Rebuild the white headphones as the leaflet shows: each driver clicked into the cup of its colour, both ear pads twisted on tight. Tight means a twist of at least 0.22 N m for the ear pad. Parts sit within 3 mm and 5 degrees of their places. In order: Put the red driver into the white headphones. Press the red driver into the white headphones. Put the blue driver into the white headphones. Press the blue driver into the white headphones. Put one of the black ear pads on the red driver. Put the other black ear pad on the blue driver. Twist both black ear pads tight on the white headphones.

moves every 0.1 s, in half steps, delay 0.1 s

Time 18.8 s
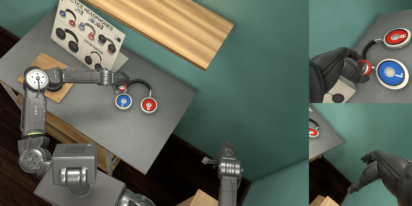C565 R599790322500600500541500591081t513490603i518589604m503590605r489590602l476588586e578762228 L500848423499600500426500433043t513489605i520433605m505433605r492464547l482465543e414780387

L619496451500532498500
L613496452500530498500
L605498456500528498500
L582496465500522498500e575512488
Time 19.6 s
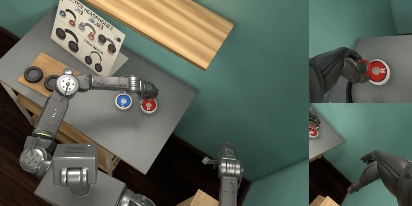C565 R599790322500600500541500591081t513490603i518589604m503590605r489590602l476588586e578762228 L533848410500600499410500457043t513489605i520433605m505433605r492464547l482465543e441784385

L498506498
L498504498
hold
hold
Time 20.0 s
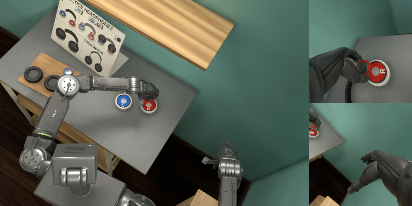C565 R599790322500600500541500591081t513490603i518589604m503590605r489590602l476588586e578762228 L534850410500600500409500458043t513489605i520433605m505433605r492464547l482465543e442785385

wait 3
L494498500
hold
L494498500
hold
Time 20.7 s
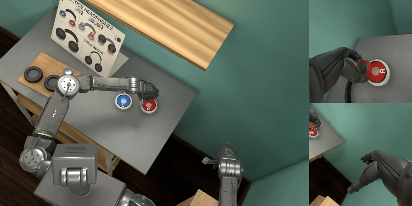C565 R599790322500600500541500591081t513490603i518589604m503590605r489590602l476588586e578762228 L533850410500600500409500457043t513489605i520433605m505433605r492464547l482465543e441785385

hold
hold
L498508494
L499518490
L501532486
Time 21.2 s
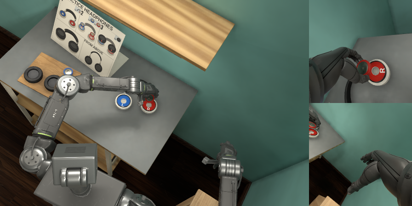C565 R599790322500600500541500591081t513490603i518589604m503590605r489590602l476588586e578762228 L533850410500600500410500457043t513489605i520433605m505433605r492464547l482465543e441785385

L501540484
L501542486
L499538488
L498530494500500500500
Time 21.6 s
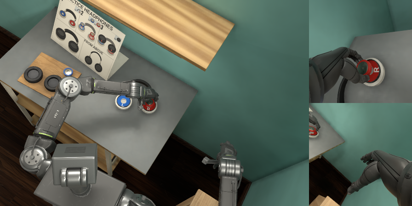C565 R599790322500600500541500591081t513490603i518589604m503590605r489590602l476588586e578762228 L534857408500600500409500458043t513489605i520433605m505433605r492464547l482465543e442789385

L498524496t502483497
L498518498
L498512500
hold
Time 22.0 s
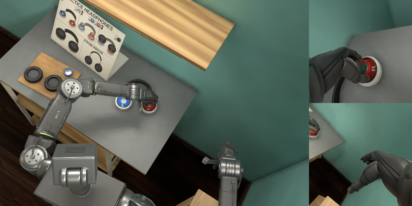C565 R599790322500600500541500591081t513490603i518589604m503590605r489590602l476588586e578762228 L534862407500600500409500458043t514489605i520433605m505434605r492464547l482465543e443791385

hold
hold
L496498498t500487498i499508499m500506499
Lt500496500i500503500m500502500
Lt500501500i500499500m500499500
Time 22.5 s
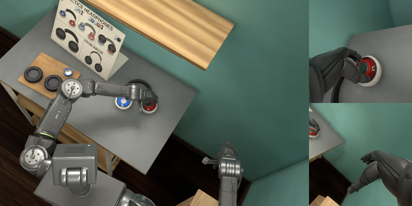C565 R599790322500600500541500591081t513490603i518589604m503590605r489590602l476588586e578762228 L534862407500600500409500458043t514489604i520433605m505434605r492464547l482465543e444792384

Lt500501500i500499500m500499500
Lt500502500i500498500m500498500
Lt500503500i500498500m500497500
Li500498500
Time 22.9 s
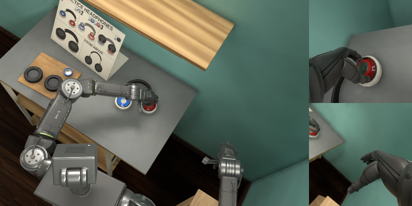C565 R599790322500600500541500591081t513490603i518589604m503590605r489590602l476588586e578762228 L534862407500600500409500458046t514490605i520431606m505432605r492464547l482465543e443792385

Li500498500m500497500
Lt501504500i500497500
Lm500497500
L498498498t501505500
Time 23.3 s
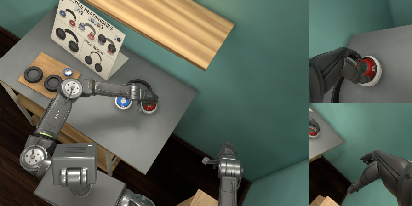C565 R599790322500600500541500591081t513490603i518589604m503590605r489590602l476588586e578762228 L534862407500600500409500458047t514490604i520431606m505431605r492464547l482465543e443792385

L498494498
L498490498t501506500i500497500
L494484498t501506500i500497500
L488478495t500504500i500496500m500498500r500500501l500500501
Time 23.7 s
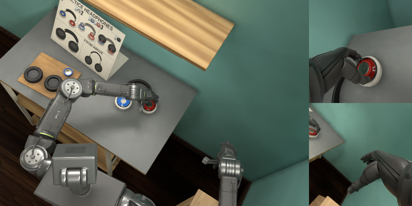C565 R599790322500600500541500591081t513490603i518589604m503590605r489590602l476588586e578762228 L534861407500600500409500458053t514494605i520428606m505429605r492464547l482465543e443792385

L477478489t499500500i500499500m500499500l501502502e482476505
L467482484t499498500i500501500r500502505l500501502
L461494480t499498500r500501503l500501504
L463504484t499498500l500501504
